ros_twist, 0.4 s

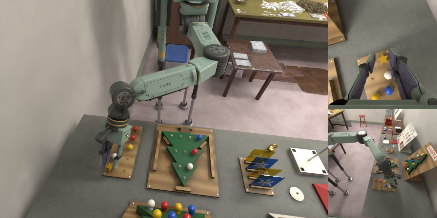R 861 -361 826, 45 -24 -86, -47 -88 0, 31. Camera 1128 -213 1392, -66 7 -74, 6 100 4

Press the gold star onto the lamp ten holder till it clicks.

twist: {linear: {x: 0.000, y: -0.001, z: -0.009}, angular: {x: 0.00, y: 0.00, z: 0.00}}
gripper: {position: 0.038}
